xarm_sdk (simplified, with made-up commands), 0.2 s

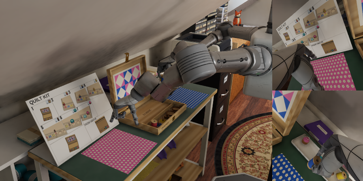R 692 -128 110, 1 0 -100, 97 25 1, 12, tips 15 31 134, 16 71 135, 7 47 69, -11 45 61. L 545 503 119, 0 0 -100, -90 -43 0, 73, tips 9 10 133, 17 -111 135, 7 -47 81, -11 -43 72. Base. Camera -113 1351 738, 52 -75 -40, -82 -57 0
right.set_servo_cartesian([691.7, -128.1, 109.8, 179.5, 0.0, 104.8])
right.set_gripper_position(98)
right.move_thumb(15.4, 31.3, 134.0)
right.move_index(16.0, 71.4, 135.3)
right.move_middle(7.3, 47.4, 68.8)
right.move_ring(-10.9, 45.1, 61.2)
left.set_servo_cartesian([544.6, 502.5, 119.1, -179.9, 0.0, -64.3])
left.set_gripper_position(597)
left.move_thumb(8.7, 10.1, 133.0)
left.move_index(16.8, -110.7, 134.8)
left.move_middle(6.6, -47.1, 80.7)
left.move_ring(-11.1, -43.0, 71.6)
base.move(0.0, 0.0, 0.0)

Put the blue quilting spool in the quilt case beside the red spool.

right.set_servo_cartesian([647.7, -90.0, 108.5, 180.0, 0.2, 106.3])
right.set_gripper_position(0)
right.move_thumb(16.2, 44.3, 130.0)
right.move_index(17.9, 58.4, 132.0)
right.move_middle(7.2, 48.1, 67.7)
right.move_ring(-10.9, 47.1, 60.2)
left.set_servo_cartesian([544.7, 502.6, 119.0, -179.9, 0.0, -64.3])
left.move_thumb(8.8, 9.9, 133.1)
left.move_index(16.6, -112.5, 134.8)
left.move_middle(6.4, -46.9, 80.9)
left.move_ring(-11.0, -43.0, 72.4)
base.move(0.0, -0.1, 0.0)
